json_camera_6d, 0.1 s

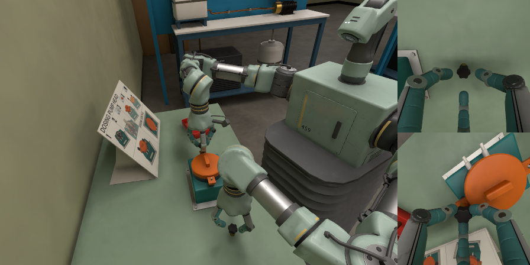R 14 45 803, 7 80 60, -79 41 -45, 22, tips 0 -20 146, 16 9 146, -17 9 146. L 101 259 637, 7 80 60, 64 43 -64, 44, tips 0 30 147, 26 -15 147, -26 -15 147. Base. Camera 669, -7 -79 -60
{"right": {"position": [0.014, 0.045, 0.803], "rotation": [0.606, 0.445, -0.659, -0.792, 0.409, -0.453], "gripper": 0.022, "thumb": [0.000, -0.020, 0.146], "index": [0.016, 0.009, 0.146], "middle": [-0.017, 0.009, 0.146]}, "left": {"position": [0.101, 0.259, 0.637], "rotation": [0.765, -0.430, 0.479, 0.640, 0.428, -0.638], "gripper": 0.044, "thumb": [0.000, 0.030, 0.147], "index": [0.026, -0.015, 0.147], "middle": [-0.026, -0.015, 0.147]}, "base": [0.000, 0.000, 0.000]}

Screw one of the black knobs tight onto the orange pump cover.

{"right": {"position": [0.013, 0.047, 0.804], "rotation": [0.606, 0.446, -0.659, -0.792, 0.409, -0.453], "gripper": 0.008, "thumb": [0.000, -0.010, 0.142], "index": [0.005, 0.003, 0.141], "middle": [-0.004, 0.001, 0.140]}, "left": {"position": [0.102, 0.259, 0.637], "rotation": [0.765, -0.430, 0.479, 0.640, 0.428, -0.638], "gripper": 0.044, "thumb": [0.000, 0.030, 0.147], "index": [0.026, -0.015, 0.147], "middle": [-0.026, -0.015, 0.147]}, "base": [0.000, 0.000, 0.000]}
